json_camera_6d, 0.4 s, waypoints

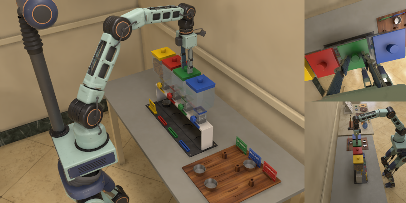R 171 -171 1645, 8 82 56, 43 48 -76, 44. Base. Camera 1945, -8 -82 -57
{"arm": {"position": [0.171, -0.171, 1.645], "rotation": [0.898, -0.303, 0.319, 0.433, 0.483, -0.761], "gripper": 0.044}, "base": [0.000, 0.000, 0.000]}

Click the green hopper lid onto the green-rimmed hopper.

{"arm": {"position": [0.177, -0.194, 1.628], "rotation": [0.895, -0.327, 0.302, 0.433, 0.483, -0.761], "gripper": 0.044}, "base": [0.000, 0.000, 0.000]}
